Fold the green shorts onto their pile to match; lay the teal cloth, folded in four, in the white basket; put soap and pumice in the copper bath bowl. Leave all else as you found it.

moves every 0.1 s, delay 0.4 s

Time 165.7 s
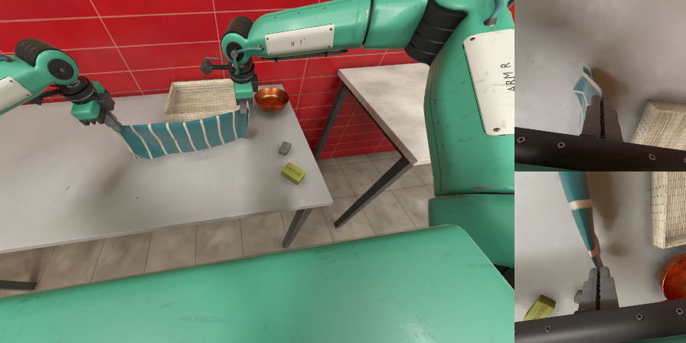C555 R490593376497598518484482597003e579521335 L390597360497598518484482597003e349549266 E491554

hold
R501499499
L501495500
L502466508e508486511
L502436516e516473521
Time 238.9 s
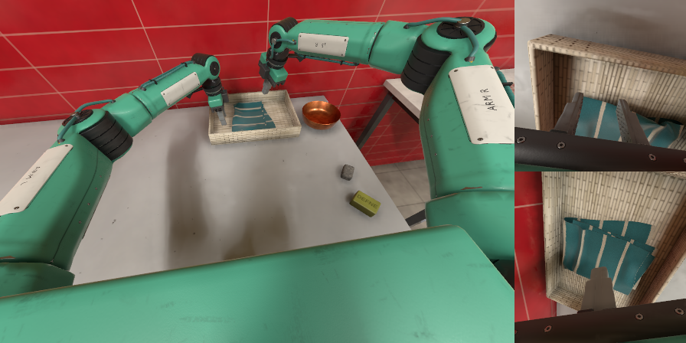C555 R509601414479595524551531420000e588536336 L467624401512599501487500599045e414569319 E491554

R499508486501483493500
R498509486500483493500
R498510487500483494500
R498512487499483495500
R498513488499483495500
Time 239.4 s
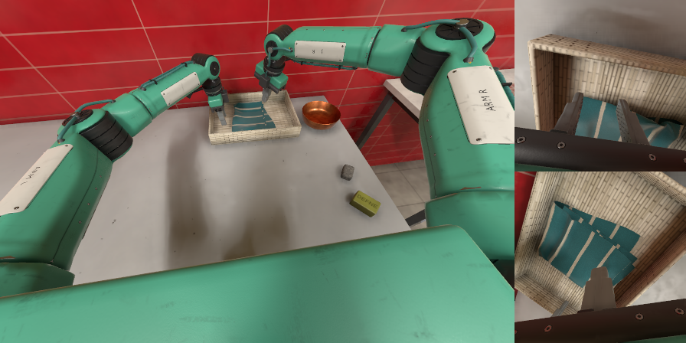C555 R509605408485597520576524440000e588537336 L467624401512599501487500599045e414569319 E491554

R498513488499483495500
R498514488499484495500
R498515489499485495500
R497515490499486496500
R497514491499486496500e490505503
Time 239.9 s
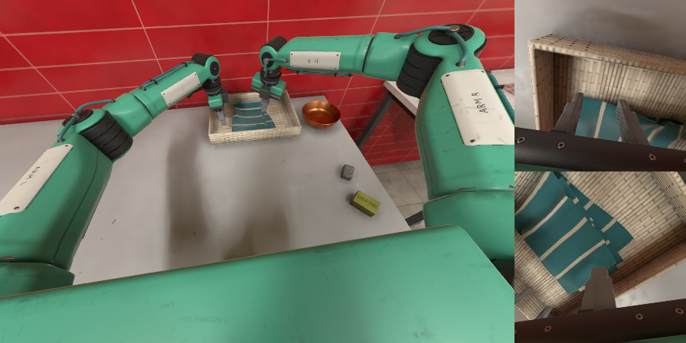C555 R508612402489598515593515467000e587539337 L467624401512599501487500599045e414569319 E491554

R498514492499487496500
R498512492499488496500
R498513492499489497500
R498512493499490497500
R498512494500490497500
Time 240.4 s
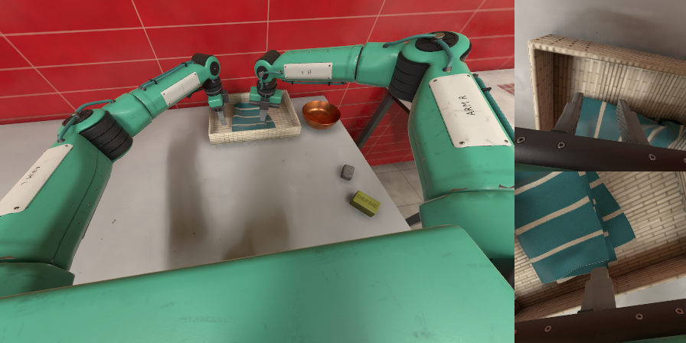C555 R507620397494599511600507494000e585542338 L467624401512599501487500599045e414569319 E491554

R498511495500491497500
R498507496500494498500
hold
hold
hold
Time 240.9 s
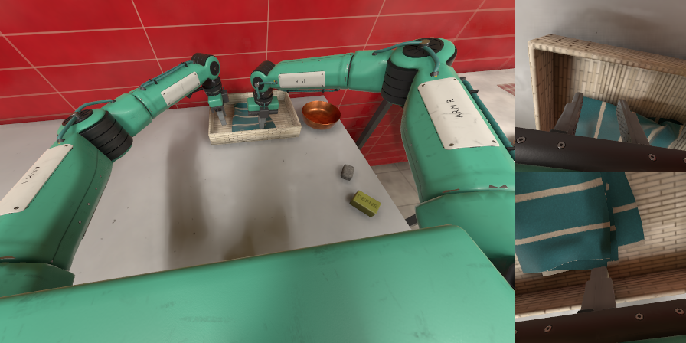C555 R506627394498600509599501514000e582545339 L467624401512599501487500599045e414569319 E491554

R501499499
R502501501
R502503502
R501504502
R501504502
R502503502
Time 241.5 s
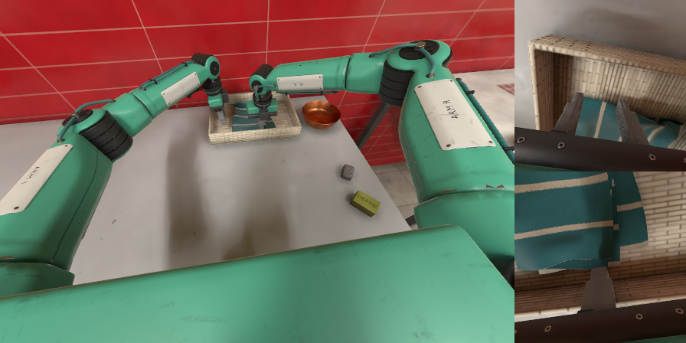C555 R506629394499600508599500517000e581545339 L467624401512599501487500599045e414569319 E491554

R502502501
R501501500
hold
R500500499
hold
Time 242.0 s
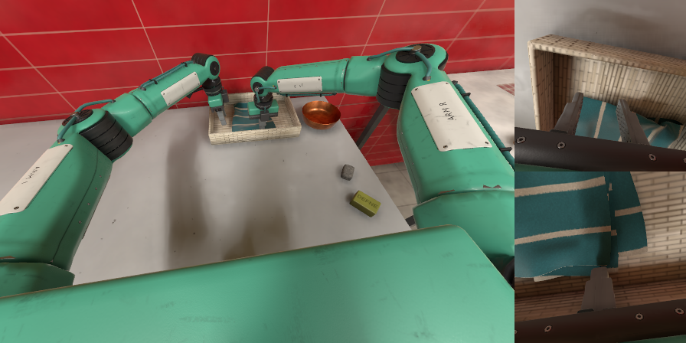C555 R507631395499600508599500517000e581547339 L467624401512599501487500599045e414569319 E491554

R500501499
hold
hold
R500500499
hold
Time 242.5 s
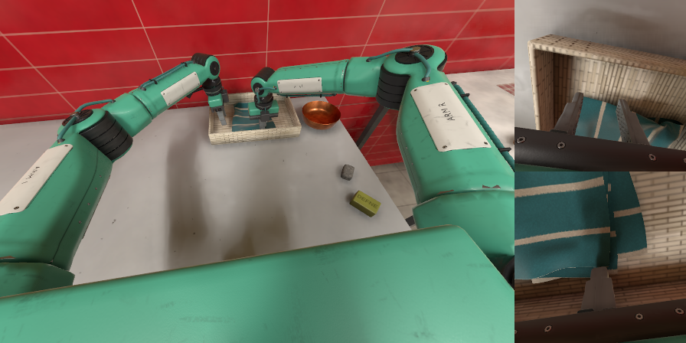C555 R507632395499600508599500517000e581548339 L467624401512599501487500599045e414569319 E491554

R500500498
R500500498
R500500499
R500500499
R499500499
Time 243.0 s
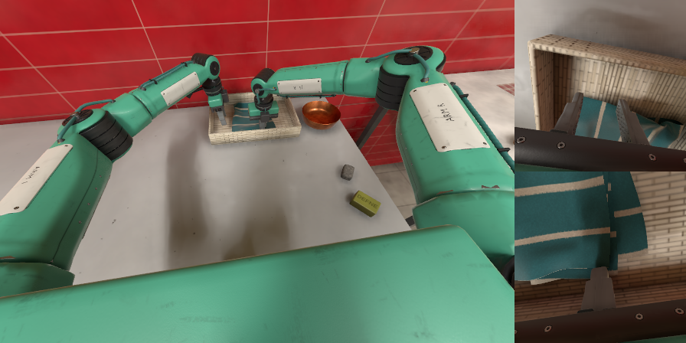C555 R507632395499600508599500517000e581548339 L467624401512599501487500599045e414569319 E491554

R500500499
R500500499
R500500499
R500500499
R500500499
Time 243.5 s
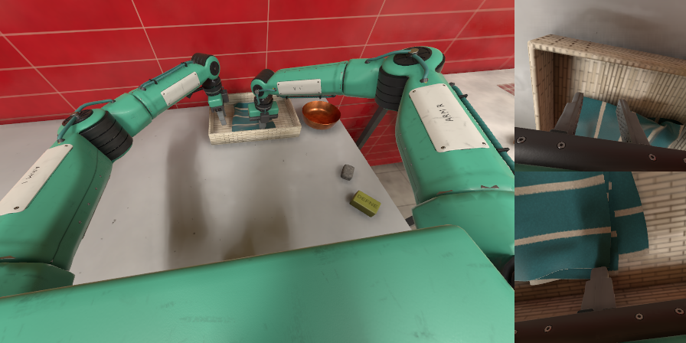C555 R507633395499600508599500517000e580548340 L467624401512599501487500599045e414569319 E491554

R500500499
R500500499
R500500499
R500500499
R500500499
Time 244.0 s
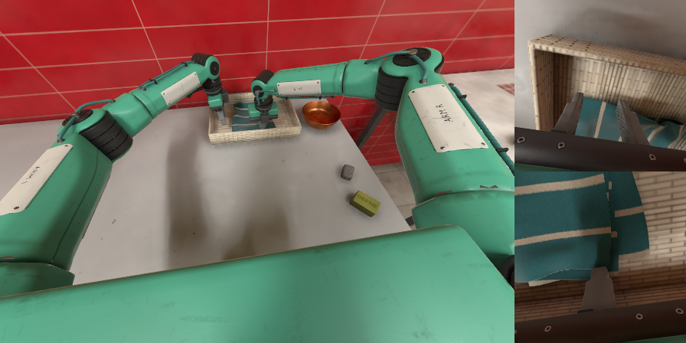C555 R507634395499600508599500517000e580549340 L467624401512599501487500599045e414569319 E491554

R500500499
hold
R500500499
hold
R500500499
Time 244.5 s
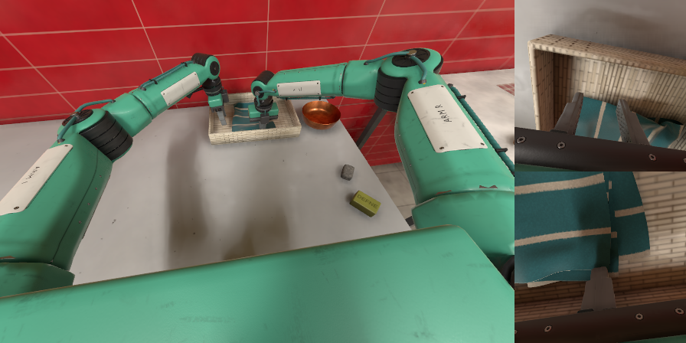C555 R507634395499600508599500517000e580549340 L467624401512599501487500599045e414569319 E491554

R500500499
hold
R499500499
R499501498
R500499499
hold
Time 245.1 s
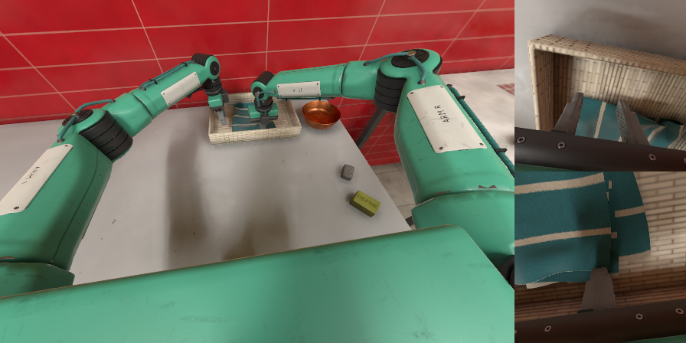C555 R507635395499600508599500517000e580549340 L467624401512599501487500599045e414569319 E491554

hold
hold
hold
hold
R502500499
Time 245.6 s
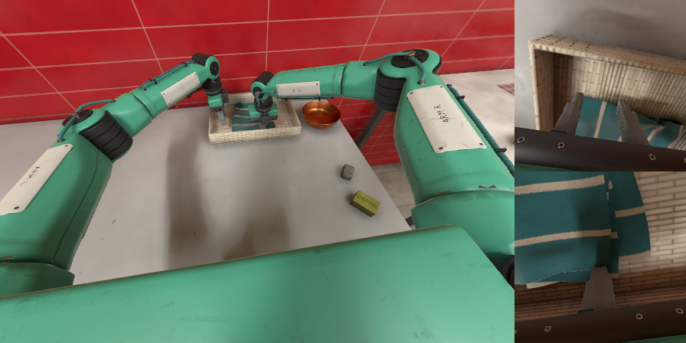C555 R507635396499600508599500517000e580549340 L467624401512599501487500599045e414569319 E491554

R504500499
R506499499
R506499499
R506500500
R506500500
R506499500
R506499499
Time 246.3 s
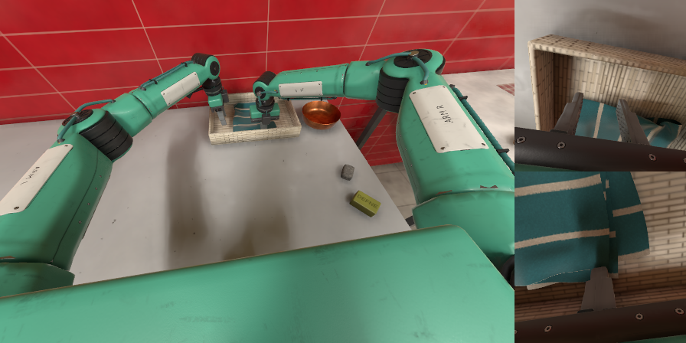C555 R509635396499600508599500517000e581549339 L467624401512599501487500599045e414569319 E491554

R504500499
hold
hold
L504494496500500498500
L509488492501500496500
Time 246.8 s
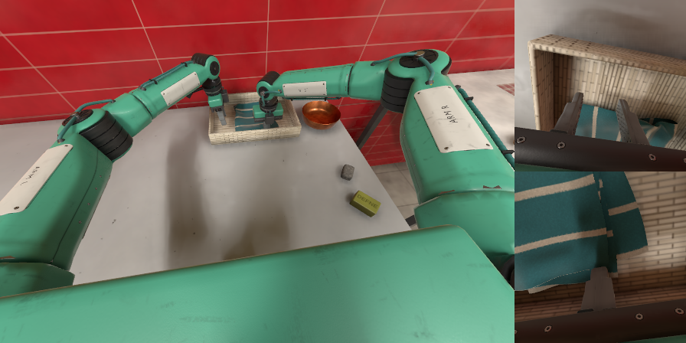C555 R512635396499600508599500517000e584549339 L467624401512599501487500599045e414569319 E491554

R500499499 L512487490501500494500
L512489488501500494500
L514493485501500494500
L516496482501500494500
L518498478501500494500
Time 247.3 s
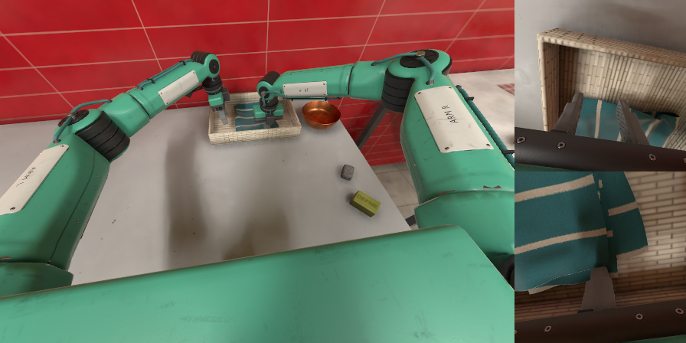C555 R512635396499600508599500517000e584549339 L469621399516599502487500599045e412569319 E491554

L520499475501500494500
L519499475500500494500
L518499478500500494500e493509495
L516501485500500495500e497506497
L514504491500500496500
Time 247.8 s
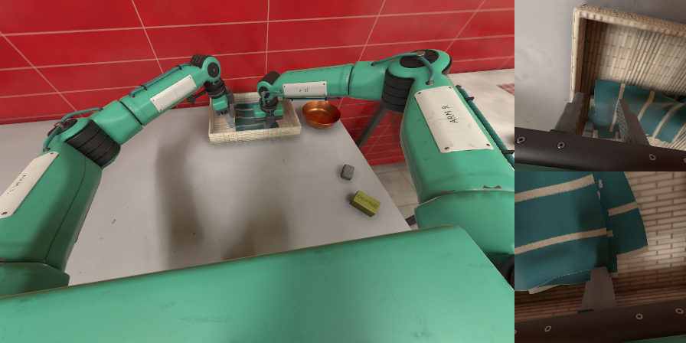C555 R512635396499600508599500517000e584549339 L478618390527596504487499599045e406572316 E491554

L512510494
L509516496
L508518498
L506517499
L503511499
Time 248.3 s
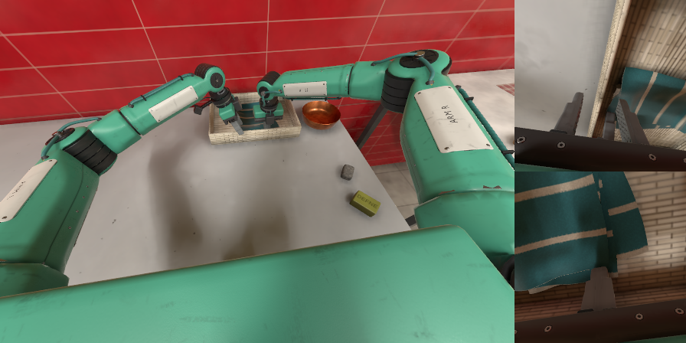C555 R512635396499600508599500517000e584549339 L487620382535594505487500599045e402577314 E491554

hold
hold
hold
L502499500
L504500502
